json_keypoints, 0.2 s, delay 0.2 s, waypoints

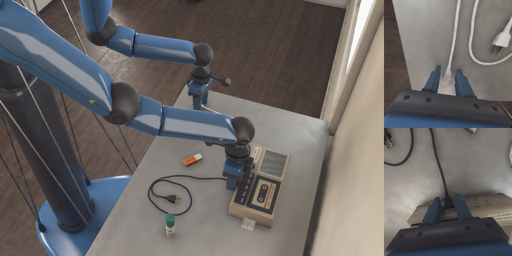R 543 -6 45, 0 0 -100, 5 100 0, 36. L 347 299 14, 0 0 -100, -19 -98 0, 36. Base. Camera 637 -686 1044, -21 63 -75, 95 31 0
{"right": {"points": [543.6, -5.3, 164.9, 542.0, -33.5, 45.0, 544.9, 22.2, 44.8]}, "left": {"points": [347.2, 298.6, 134.1, 341.7, 271.0, 14.1, 352.3, 326.3, 14.1]}, "base": [0.0, 0.0, 0.000]}

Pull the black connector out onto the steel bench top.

{"right": {"points": [542.2, -5.7, 160.6, 540.9, -33.8, 40.6, 544.3, 21.9, 40.5]}, "left": {"points": [346.2, 298.7, 130.7, 341.3, 271.0, 10.7, 351.7, 326.3, 10.7]}, "base": [0.5, -0.4, 0.001]}
